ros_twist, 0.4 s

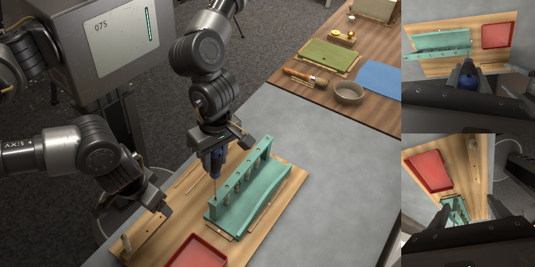R 458 -210 205, -4 31 -95, -99 -13 0, 84. L 521 -66 280, 2 0 -100, -20 -98 0, 32. Base. Camera 860 -433 925, -49 47 -74, 71 71 -2

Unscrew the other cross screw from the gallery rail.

right_twist: {linear: {x: 0.000, y: 0.000, z: 0.000}, angular: {x: 0.00, y: 0.00, z: 0.00}}
right_gripper: {position: 0.084}
left_twist: {linear: {x: 0.002, y: -0.007, z: 0.000}, angular: {x: -0.01, y: 0.01, z: 1.90}}
left_gripper: {position: 0.000}
cmd_vel: {linear: {x: 0.000, y: 0.000}, angular: {z: 0.000}}
